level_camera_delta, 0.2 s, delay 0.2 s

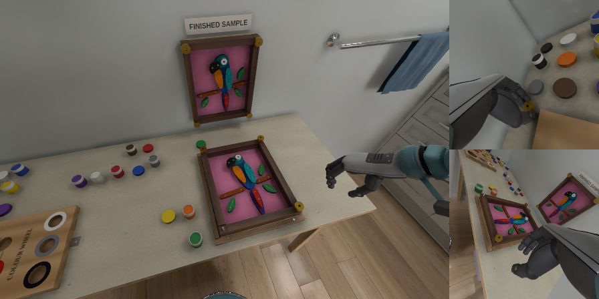R 295 408 233, 0 100 -1, -76 0 65, 31, tips 15 23 125, 24 69 125, 6 70 126. L -795 539 150, 0 100 -1, 89 -1 -45, 18, tips 15 -31 124, 24 -65 125, 7 -63 124. Base. Head 0 49. Camera 554, 0 75 66, 100 0 0

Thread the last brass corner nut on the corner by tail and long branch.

R500500500500500500499t499499500i500499500m500501500 L500479500500500500485t500494499i499506499m500502500 B500500500 E500500
